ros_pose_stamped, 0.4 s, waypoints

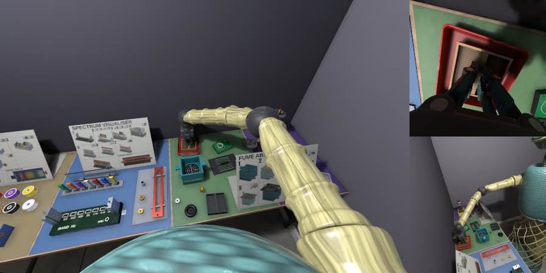R 840 190 35, 0 0 -100, 18 -98 0, 11. Base. Head 6 46. Camera 130 7 849, 69 7 -72, 10 -99 0
pose: {position: {x: 0.8395, y: 0.1901, z: 0.0347}, orientation: {x: 0.996, y: 0.092, z: -0.002, w: 0.001}}
gripper: {position: 0.0111}
base: {forward: 0.0000, left: 0.0000, turn_left: 0.000}
head: {pan: 0.101, tilt: 0.800}

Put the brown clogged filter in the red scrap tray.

pose: {position: {x: 0.8399, y: 0.1906, z: 0.0332}, orientation: {x: 0.996, y: 0.093, z: -0.002, w: 0.001}}
gripper: {position: 0.0423}
base: {forward: 0.0000, left: 0.0000, turn_left: 0.001}
head: {pan: 0.103, tilt: 0.801}
